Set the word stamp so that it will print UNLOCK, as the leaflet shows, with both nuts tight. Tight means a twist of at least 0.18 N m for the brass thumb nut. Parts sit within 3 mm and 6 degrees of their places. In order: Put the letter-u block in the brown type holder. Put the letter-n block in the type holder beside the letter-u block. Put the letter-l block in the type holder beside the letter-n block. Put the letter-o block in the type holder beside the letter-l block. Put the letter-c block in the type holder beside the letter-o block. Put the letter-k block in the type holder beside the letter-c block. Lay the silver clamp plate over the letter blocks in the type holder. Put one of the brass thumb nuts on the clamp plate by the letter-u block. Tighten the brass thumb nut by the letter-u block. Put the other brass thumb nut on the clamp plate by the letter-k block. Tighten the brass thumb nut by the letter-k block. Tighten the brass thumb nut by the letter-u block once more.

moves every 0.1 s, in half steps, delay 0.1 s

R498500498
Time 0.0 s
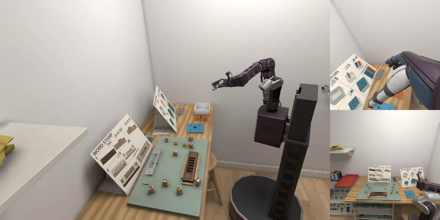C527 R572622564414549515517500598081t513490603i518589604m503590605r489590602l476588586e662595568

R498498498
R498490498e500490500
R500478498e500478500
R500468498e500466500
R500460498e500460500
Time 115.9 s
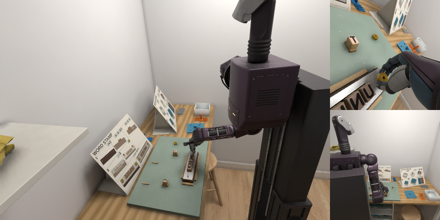C527 R522692482500600500486500599017t513524604i520553605m505555605r492536547l481535543e591632449

hold
R497498497500498500500t502514496i499494498m500493497
R497498497500496500500t501505499i500498499m500497499
R497496497500490500500t500499500i500501500m500501500
R497490497500476500500t500497500i500503500m500503500
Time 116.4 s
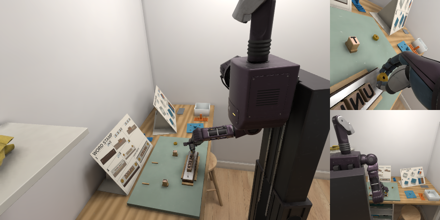C527 R522692482500600500484500599018t513524604i520554605m505556605r492536547l481535543e592631450

R499486499500442500500t500495500i500504500m500505500e543470571
R501486499500406500500i500504500e558444620
R503490500500386500500i500503500m500502500r500500501l500500501e549424650
R501496499499382499500i500502500r500499504l500499503e519412658
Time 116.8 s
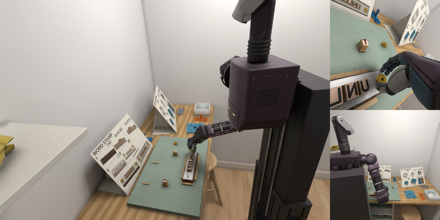C527 R521689482500600501441499581027t513519604i520558605m505561605r492536547l481535543e601622470

R500500497499382499500r500499503l500499502
R499500496499382499500i500501500r500498505l501498504
R499500496499380499500r500500503l501499502
R499498499497384500500r500501503
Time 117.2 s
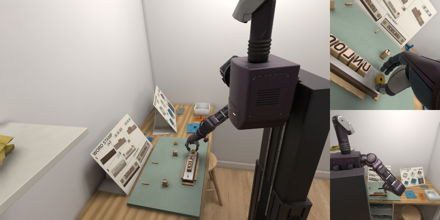C527 R522689482500600501401500510029t513519604i520560605m505561605r492535551l482533546e593603500

R500498503497400500500r500500502l500500501
R500498503499416499500l500500501
R500498503500424500500
R501496504500426500500r500499501l500500501e405462524
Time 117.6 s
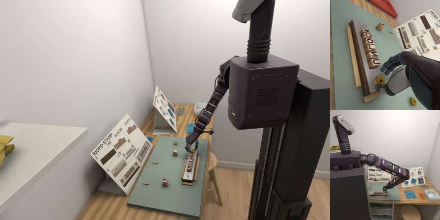C527 R521689481500600500416500445029t513519604i520560605m505561605r492535554l482533548e570590514

R501496504500424500500l500500501
R503498503500420497500l500500501
R500498503500408497500r500500501l500500501
R501500501501394499500
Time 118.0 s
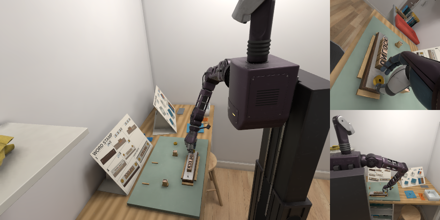C527 R522689482499600500457499410029t513519604i520560605m505561605r492534555l482533549e556586515

R500500500501384499500l501500501
R499500501503382497500
R499500501503382497500
R497500500501382499500
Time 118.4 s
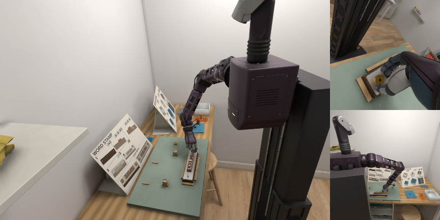C527 R522689482499600500536500407029t513519604i520560605m505561605r492534556l482533550e544590511

R497500500501382499500
R497500500503380500500
R496498498503382500500
R494498497501380499500
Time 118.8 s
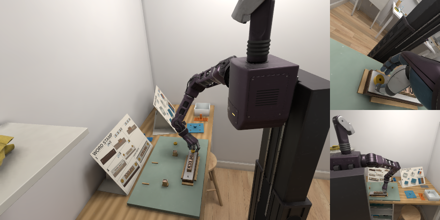C527 R522689482500600500593500463029t513519604i520560605m505561605r492534556l483533550e533593506

R497502497501382499500e444498468
R497508497501382501500e438492464
R496510498501380501500e448496466
R496512498501384499500e466506471
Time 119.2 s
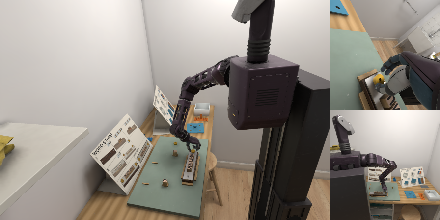C527 R522690483500600500590500544029t513519604i520560605m505561605r492534556l483533550e523593499

R497510497501420499500
R500504497501464501500
R500500497
hold
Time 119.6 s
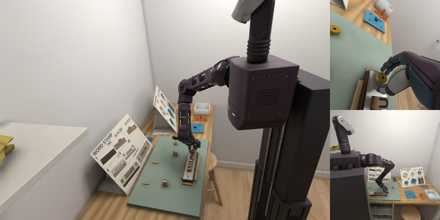C527 R522692482500600500560500580029t513519604i520560605m505561605r492534556l483533550e521594497

R499500499500500500500
hold
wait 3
R503498497
R504498499
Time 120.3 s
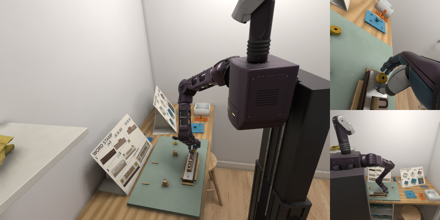C527 R522692482500600500560500580029t513519604i520560605m505561605r492534556l483533550e521594497

hold
R501500499
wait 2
R497500497t500505500i500495500m500495500
R497500497500502500500
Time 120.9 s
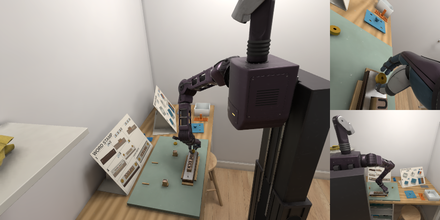C527 R522692483500600500560500580028t513519604i520560605m505560605r492534556l483533550e521594497

R497500497500504500500i500495500m500495500
R499500499500510500500t500499500i500495500m500495500
R501500499500520500500t500499500i500495500m500497500
R501500499500536500500t500504499i500498499m500498499
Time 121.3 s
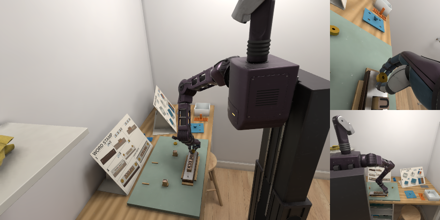C527 R522692483500600500566500575021t512521605i520554606m505555606r492534556l483533550e521594497

R500500497500568500500t501514496i499495498m500495497r500500498l500500499
R500500497500596500500t502518495i498494498m500493497l500500498
R500498497500612500500t502517495i498493498m500492497r500500497
R503498497500616500500t502517494i498491497m500490496l500500498
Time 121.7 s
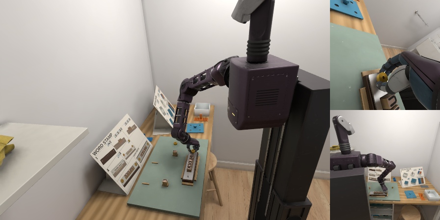C527 R522692483500600500597500524017t512525604i520554605m505555605r492534554l482533548e525594500

R503498497500614500500t502519493i499489496m499488495r500500498l500500498
R503498497501614501500t502520493r500500498
R500498497500614503500r500500498l500500498e544488530
R500498497499614501500r500500498
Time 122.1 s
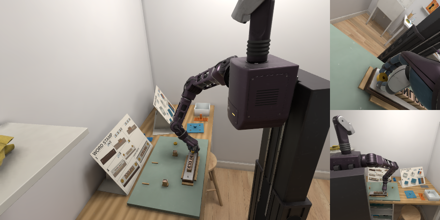C527 R522692482500600501584500445017t512524604i521552605m505555605r492534551l482533546e534593506

R500498497499614501500t502517494i498492497m500491496r500500498l500501498
R502498496500616500500t502520493m500490496r500500498
R502498496500614500500t502518494m500491496r499500498l500501498
R500498497499614501500t502520493i498491497m500490496r499501498
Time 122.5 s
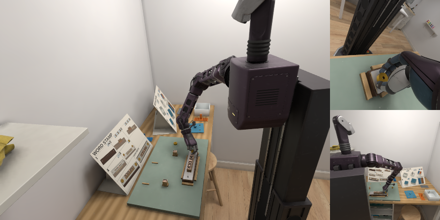C527 R522692482501600500517500401017t512524604i520553604m505555605r492534549l482534544e545590512

R499498496500614503500t503521492m500489495l500501499
R499498496500614503500
R499498496500596503500m500489496r500501499
R499498496500576500500t502521492
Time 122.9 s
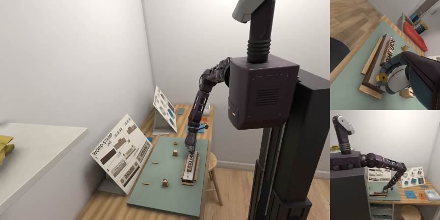C527 R522692482500600500444500417017t513525604i520553605m505555605r491535548l482535543e559589515

R497500494500566500500t501517494i499492497m500491496r500501499
R497500494500566500500t501515495i499493498m499492497r500501499
R499498496499570501500t501518494i499493498m499491497
R497498497500574503500t502521493i498493498m499491496r500501500
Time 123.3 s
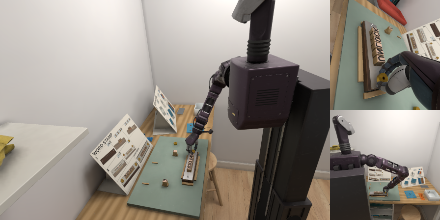C527 R522692482501600500412501453017t512524604i520552604m505554605r491536547l482535543e576594511

R497500497501582501500t503522492i498492497m500490495e615564428
R497500497501598501500m500489495
R496498498501610501500i499491497e605596356
R497498500501616501500
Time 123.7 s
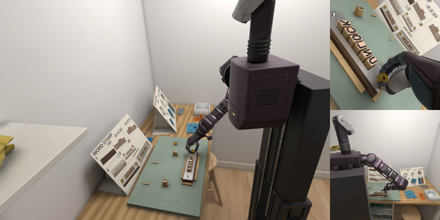C527 R522692482501600499401501517017t512525604i520553605m505555605r492536547l482535543e598610491

R496500498503618503500e534598315
R494500497503618500500e493584331
R494500497503616500500e459564383
R494500497503616500500e438554408
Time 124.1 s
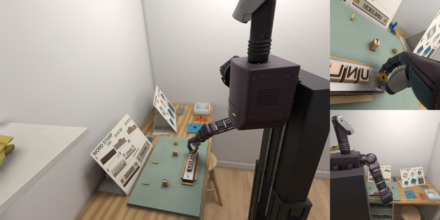C527 R522692482501600499445501584017t513525604i521553605m505555605r492536547l482535543e600626460

R494498497503596500500
R496498496503552500500
Rt502518494i498492497m499490496
Rt502515496i498493498m499491497
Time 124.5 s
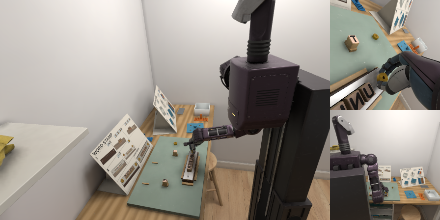C527 R522692482500600500487500599016t512525604i520553605m505555605r492536547l482535543e591632449

Rt502514496i498494498m500492497
Ri499494498
hold
R497498497
R494498497
hold
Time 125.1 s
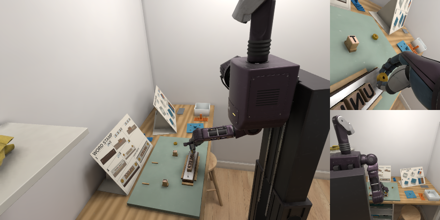C527 R522692482500600501486499599017t513525604i520553605m505555605r492536547l482535543e591632449

hold
hold
Rt501508498i499496499m500495498
R497498497500496500500t500501500i500499500m500499500
R497494497500490500500t500498500i500502500m500502500
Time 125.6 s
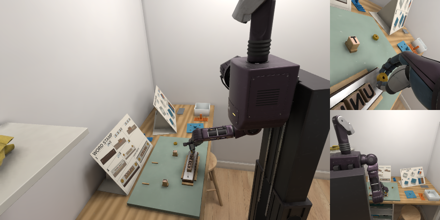C527 R521692482500600501485500599018t512524604i520554605m505556605r492536547l482535543e591632449

R497490497500476500500t500496500i500504500m500504500
R499486499500442500500t500496500i500504500m500504500e546470569
R501486499500406500500m500503500e560446616
R503490500500386500500t500498500i500502500m500501500r500500501l500500501e551424648
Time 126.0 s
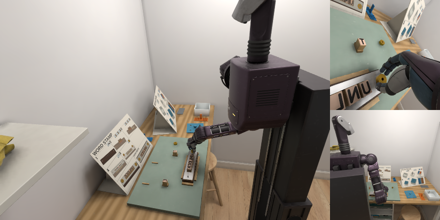C527 R521690482500600501450499586026t512520604i520558605m505560605r492536547l482535543e599626462

R501496499499382499500i500502500r500498505l500498504e521412660
R500500497499382499500t500499500r500499503l500499503
R499500496497382500500r500498505l501498505
R499500496497382500500r500499504
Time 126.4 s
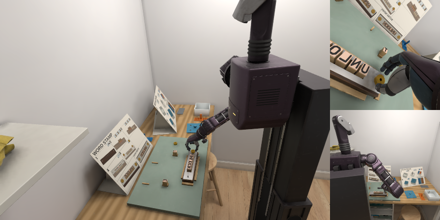C527 R521689482500600501402500520028t512519604i520560605m505560605r492535551l482534547e598608493

R499498499499384499500r500499504
R499498501499398499500r500500502
R498498504499416499500r500500501l500500501
R500498503499426499500r500500501
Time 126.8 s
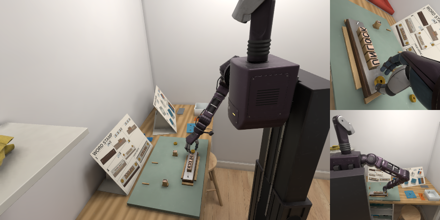C527 R521689481500600500413500451029t512519604i520560605m505560605r492534555l482533549e575592512

R501496504500426500500e407464522
R500496506500426500500
R503500503500424497500
R501498501501412499500
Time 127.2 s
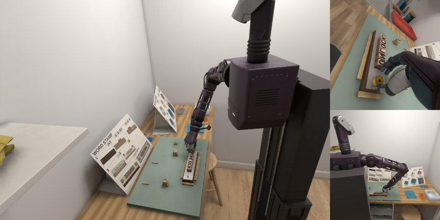C527 R522689482499600500449499414029t512519604i520560605m505560605r492534555l482533550e559587515

R500500500501396499500
R499500501500386497500
R499500501500382497500
R499498501501380499500
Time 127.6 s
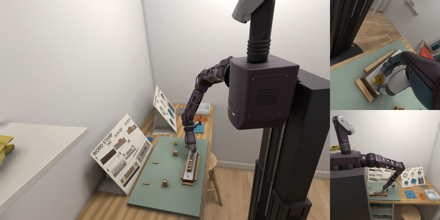C527 R522689482500600499524499403029t512519604i520560605m505560605r492534555l482533550e547590513

R497500500503382500500
R496500498503382500500
R496500498501382499500
R496498498501382499500
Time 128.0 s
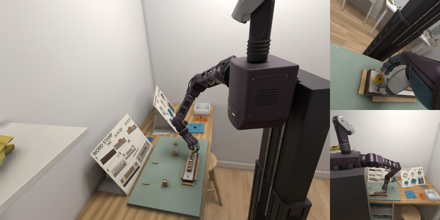C527 R522689482500600499588500452029t512519604i520560605m505560605r492534555l482533550e536593507

R497498497501382499500e443502470
R497502497503382500500e439494469
R496506498501382501500
R497510497500380500500
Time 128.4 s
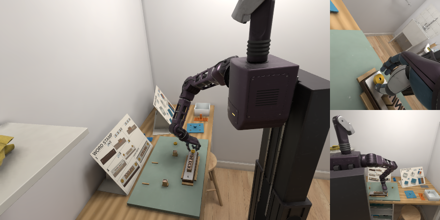C527 R522690482500600500595500532029t512519604i520560605m505560605r492534555l482533550e526593501

R500514497501382499500e469510472
R499510496501414501500
R496504496501460501500
hold
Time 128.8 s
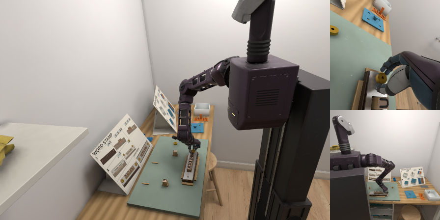C527 R522692482500600500560500580029t512519604i520560605m505560605r492534555l482533550e522595497

R500500497500500500500
hold
Rt500505500i500496500m500495500
R500500500
R500500500500502500500i500496500m500495500
